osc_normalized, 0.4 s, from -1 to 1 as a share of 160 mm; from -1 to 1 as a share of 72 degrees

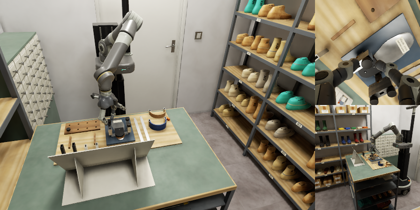R 609 -62 126, 0 0 -100, -77 64 -1, 33, tips 0 -29 176, 30 125 157, 0 27 178, -30 123 158. Base. Camera 1594 -71 858, -80 25 -55, 27 96 4

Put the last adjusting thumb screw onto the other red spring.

[0.001, 0.001, 0.043, 0.000, 0.000, 0.000, 0.56, 0.000, 0.000, 0.000, 0.000, 0.000, 0.000, 0.000, 0.000, 0.000, 0.000, -0.006, 0.004, 0.000, 0.000, 0.000]
